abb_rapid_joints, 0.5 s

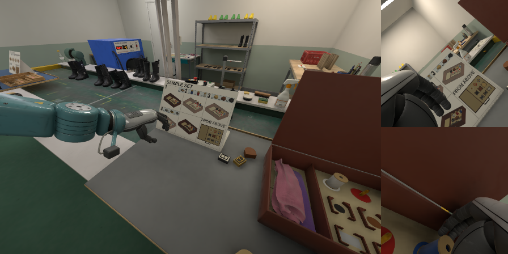R joints 84 108 -92 111 45 -62 72, 337 -655 76, -5 -14 -99, 58 -81 9, 43, tips 15 18 124, 21 76 126, 4 76 125. L joints 143 47 -140 127 24 -18 92, 500 108 204, 31 -28 -91, -66 62 -42, 41, tips 15 -19 124, 21 -75 125, 4 -75 125. Torso joints 292. Base. Head 0 37. Camera 161 0 490, 80 0 -60, 0 -100 0
T_ROB_R: MoveAbsJ [84.4,108.5,-91.7,111.1,44.8,-62.2,72.0], vmax, fine, tool0;
T_ROB_R: g_MoveTo 42.8;
T_ROB_R: Set_thumb [14.8,18.1,124.4];
T_ROB_R: Set_index [21.1,75.9,125.6];
T_ROB_R: Set_middle [4.0,75.9,125.2];
T_ROB_L: MoveAbsJ [142.6,47.2,-140.1,126.9,23.8,-17.7,91.7], vmax, fine, tool0;
T_ROB_L: g_MoveTo 41.3;
T_ROB_L: Set_thumb [15.3,-18.8,124.1];
T_ROB_L: Set_index [21.0,-75.0,125.3];
T_ROB_L: Set_middle [4.3,-75.2,125.2];
Set_torso [291.7];
Set_base [0.0,0.0,0.0];
Set_head [0.1,37.2];

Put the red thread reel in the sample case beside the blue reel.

T_ROB_R: MoveAbsJ [86.4,112.8,-80.9,113.9,54.8,-68.1,60.2], vmax, fine, tool0;
T_ROB_R: g_MoveTo 46.5;
T_ROB_R: Set_thumb [14.8,16.0,124.4];
T_ROB_R: Set_index [21.1,77.9,125.6];
T_ROB_R: Set_middle [4.0,77.9,125.2];
T_ROB_L: MoveAbsJ [142.7,47.2,-140.1,127.0,23.8,-17.7,91.7], vmax, fine, tool0;
T_ROB_L: g_MoveTo 41.6;
T_ROB_L: Set_thumb [15.6,-19.5,124.1];
T_ROB_L: Set_index [21.0,-74.5,125.3];
T_ROB_L: Set_middle [4.4,-75.3,125.2];
Set_base [0.0,-0.1,0.0];
Set_head [0.2,37.1];
